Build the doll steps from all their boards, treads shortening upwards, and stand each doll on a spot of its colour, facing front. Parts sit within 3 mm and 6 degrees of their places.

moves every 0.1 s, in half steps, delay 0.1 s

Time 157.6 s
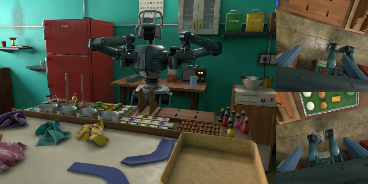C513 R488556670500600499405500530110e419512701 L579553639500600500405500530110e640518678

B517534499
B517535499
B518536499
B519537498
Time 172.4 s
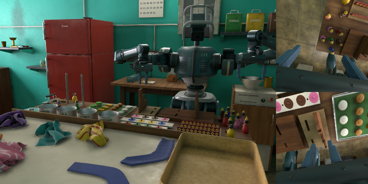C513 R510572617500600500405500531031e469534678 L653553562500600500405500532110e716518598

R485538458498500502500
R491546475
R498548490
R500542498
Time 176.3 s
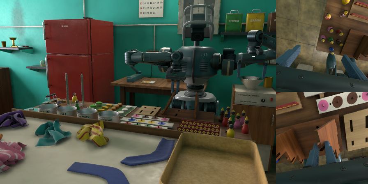C513 R556579591498600499406498534016e491530626 L653553562500600500405500532110e716518598

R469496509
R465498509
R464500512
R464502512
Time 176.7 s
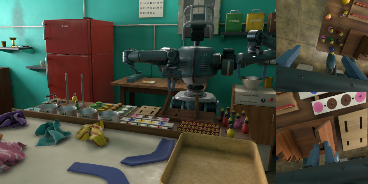C513 R550576593499600499406499534013e487530631 L653553562500600500405500532110e716518598

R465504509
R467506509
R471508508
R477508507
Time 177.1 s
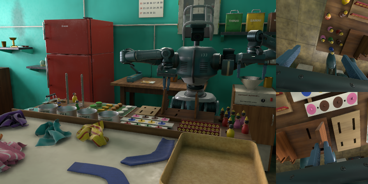C513 R543575595498600499406499534011e482530637 L653553562500600500405500532110e716518598

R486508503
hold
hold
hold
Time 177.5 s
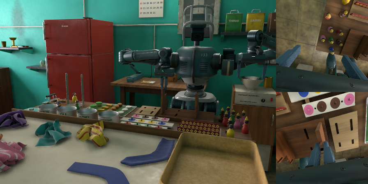C513 R541576596500600499406500534010e480531640 L653553562500600500405500532110e716518598

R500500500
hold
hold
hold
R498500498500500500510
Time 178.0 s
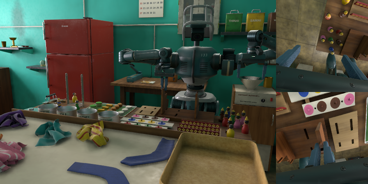C513 R541576596500600499406500534010e481531640 L653553562500600500405500532110e716518598

hold
hold
hold
hold
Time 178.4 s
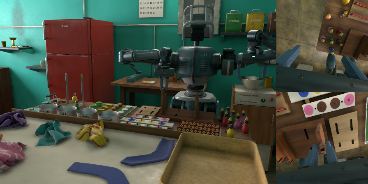C513 R541575596500600499406500534020e481531640 L653553562500600500405500532110e716518598

hold
hold
R498518498
R497536495502500500500
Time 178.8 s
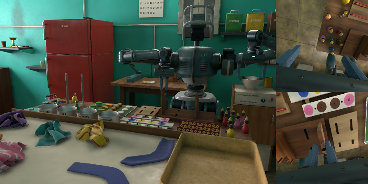C513 R541575596500600499406500534020e481531640 L653553562500600500405500532110e716518598

R497536495
R499528496
R500516500
R500506500
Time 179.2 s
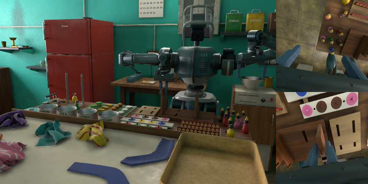C513 R540582595500600500406500534020e480534639 L653553562500600500405500532110e716518598

hold
hold
hold
R500500500500500500480
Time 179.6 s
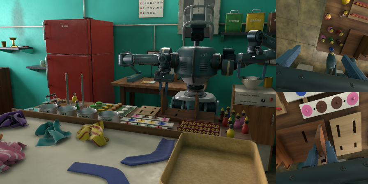C513 R540583595500600500406500534020e480535640 L653553562500600500405500532110e716518598

hold
hold
hold
hold
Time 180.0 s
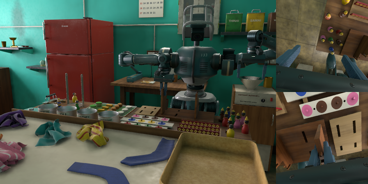C513 R540583595500600500406500534010e480535639 L653553562500600500405500532110e716518598

hold
R500482500
R502468500
R517466494
R537472490
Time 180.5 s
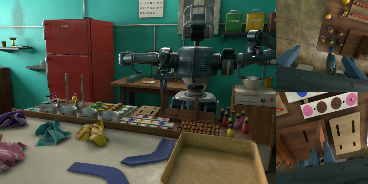C513 R540580595500600500406500534010e481533639 L653553562500600500405500532110e716518598

R556492484
R568512482
R558520484
R542516487e526498470
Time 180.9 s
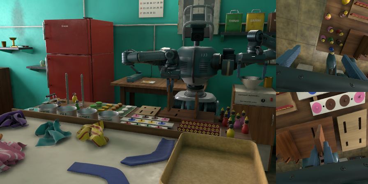C513 R551578592499600500406499534010e488532630 L653553562500600500405500532110e716518598

R523508495
hold
R500500500500500498500
hold
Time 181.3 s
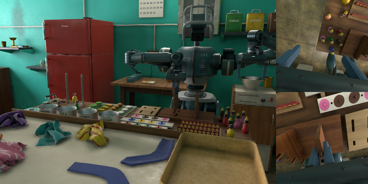C513 R557580590500600500406500534010e492532625 L653553562500600500405500532110e716518598

hold
R504500497
R507502492
R507504492
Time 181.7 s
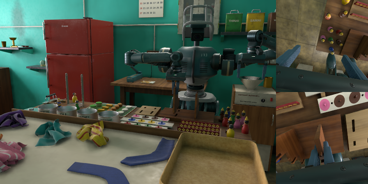C513 R557580590500600500406500534010e491532625 L653553562500600500405500532110e716518598

R507504492
R505506493
R505508495
R504510497
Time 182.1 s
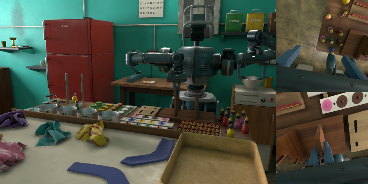C513 R559581588500600500406500534010e493532624 L653553562500600500405500532110e716518598

R500510500
R500510500
R500510500502500500500
R500510500
